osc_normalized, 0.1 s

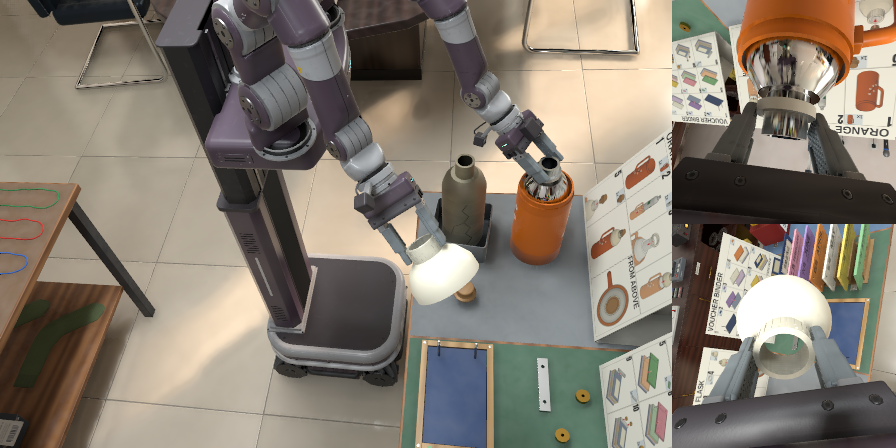R 354 -429 459, 57 -47 -68, -82 -33 -46, 55. L 589 -91 294, 67 -35 -65, 47 88 1, 55. Base. Camera 423 -1042 1344, -20 58 -79, 98 16 -13

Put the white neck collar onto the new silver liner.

[0.000, 0.000, 0.000, 0.000, 0.000, 0.000, 0.14, 0.002, -0.001, -0.017, 0.000, 0.000, 0.000, 0.14, 0.000, 0.000, 0.000]
